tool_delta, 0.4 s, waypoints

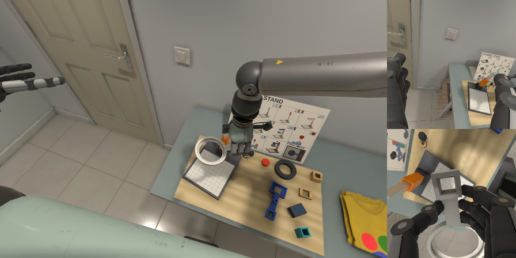R 156 575 347, 6 100 0, 8 0 -100, 19, tips 0 -20 144, 23 21 147, 0 17 146, -23 18 146. L -386 297 380, 51 36 78, 86 -23 -45, 126, tips 0 76 145, 23 -74 147, 0 -74 147, -23 -74 147. Base. Camera 1633, 0 80 59, 100 0 0

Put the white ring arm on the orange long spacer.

R494460478504500446485t500520491i500487496m500489496r500491497 L500501500500500500500 B500500500
